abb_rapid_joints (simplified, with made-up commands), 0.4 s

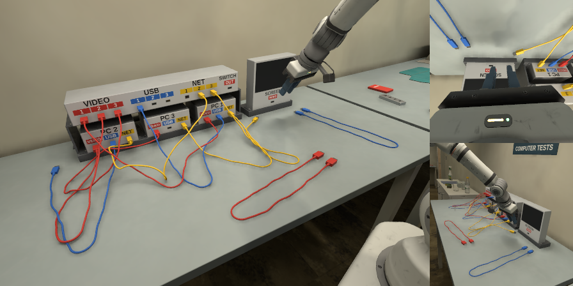R joints 38 21 107 36 28 -59, 568 -318 127, 53 -7 -85, 13 99 0, 24. Torso joints 404. Camera 141 381 412, 65 -55 -53, -67 -74 -5
MoveAbsJ [37.9,21.1,107.0,35.5,28.0,-58.8], v10, fine, tool0;
g_MoveTo 23.8;
Set_torso [404.5];

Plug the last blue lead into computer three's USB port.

MoveAbsJ [47.9,28.0,101.1,41.0,33.3,-74.8], v300, fine, tool0;
